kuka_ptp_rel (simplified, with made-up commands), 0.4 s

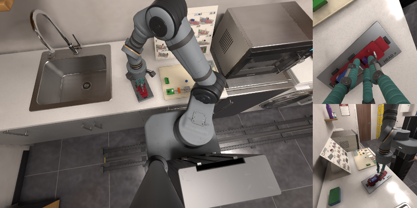R joints 29 -80 38 112 -10 35 -61, 415 198 63, 0 -1 -100, -97 -24 0, 23. Torso joints 868. Base. Camera -5 161 766, 36 -5 -93, -15 -99 0

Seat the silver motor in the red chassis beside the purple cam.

PTP_REL {A1 0.18, A2 -0.17, A3 1.67, A4 -0.03, A5 0.48, A6 -1.92, A7 0.53}
GRIP(0.3)
